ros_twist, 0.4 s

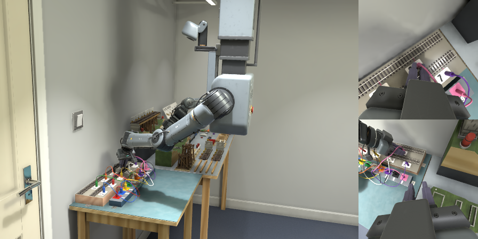R 474 -330 195, 56 33 -76, 51 -86 0, 22. L 639 -144 63, 37 -38 -85, -71 -71 1, 10. Base. Camera -160 1652 735, 24 -95 -20, -97 -25 3

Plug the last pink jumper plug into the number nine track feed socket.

right_twist: {linear: {x: 0.000, y: 0.000, z: 0.000}, angular: {x: 0.00, y: 0.00, z: 0.00}}
right_gripper: {position: 0.022}
left_twist: {linear: {x: 0.008, y: -0.007, z: 0.026}, angular: {x: -0.04, y: -0.02, z: 0.01}}
left_gripper: {position: 0.000}
cmd_vel: {linear: {x: 0.000, y: 0.000}, angular: {z: 0.000}}
